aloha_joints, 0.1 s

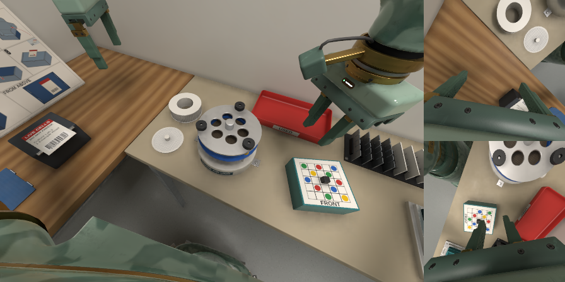R joints 115 34 -78 116 -120 128 -84, 440 -117 176, 0 0 -100, 84 55 0, 37. L joints 123 63 -87 90 152 -139 13, 528 403 206, 0 0 -100, -94 -35 0, 110. Torso joints 190. Base. Head 17 56. Camera 204 21 409, 54 17 -83, 30 -95 0
[2.148, 1.106, -1.511, 1.578, 2.647, -2.430, 0.219, 1.00, 2.011, 0.595, -1.361, 2.029, -2.098, 2.228, -1.464, 0.34, 0.190, 0.000, 0.000, 0.000, 0.302, 0.972]

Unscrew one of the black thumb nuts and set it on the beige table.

[2.145, 1.107, -1.510, 1.577, 2.645, -2.428, 0.218, 1.00, 1.960, 0.538, -1.296, 2.023, -2.167, 2.303, -0.997, 0.34, 0.190, 0.000, 0.000, 0.000, 0.301, 0.972]
